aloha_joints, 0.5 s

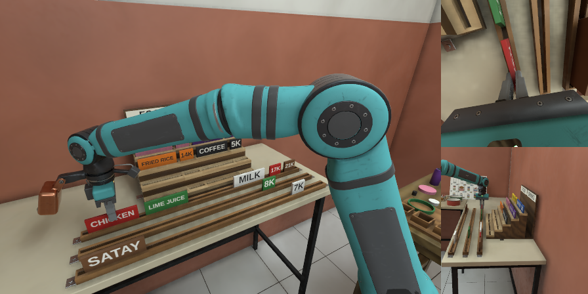R joints -63 19 87 0 74 -44, 410 696 35, 0 0 -100, -96 -29 0, 7. Base. Camera -137 458 463, 91 -15 -40, -17 -99 -2
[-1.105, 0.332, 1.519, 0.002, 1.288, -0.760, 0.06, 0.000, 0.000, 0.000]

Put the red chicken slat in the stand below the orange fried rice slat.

[-1.088, 0.310, 1.439, 0.002, 1.390, -0.776, 0.00, 0.000, 0.000, 0.000]
